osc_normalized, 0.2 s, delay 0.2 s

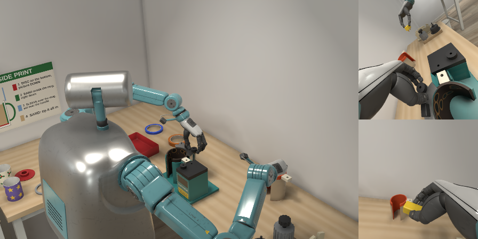R 537 -301 242, 29 58 -76, 95 -25 17, 19, tips 15 29 124, 21 63 125, 4 63 125. L 519 111 162, 0 0 -100, -35 94 0, 32, tips 15 -23 125, 24 -70 126, 6 -70 125. Base. Camera -464 -1164 1172, 51 72 -47, 80 -60 -5

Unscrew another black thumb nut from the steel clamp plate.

[0.000, 0.000, 0.000, 0.000, 0.000, 0.000, 0.92, 0.000, 0.000, 0.000, 0.000, 0.000, 0.000, 0.000, 0.000, 0.000, 0.000, 0.003, 0.002, 0.000, -0.001, -0.370, 0.57, 0.002, -0.039, 0.000, 0.000, 0.044, -0.006, 0.000, 0.027, 0.000, 0.000, 0.000, 0.000]
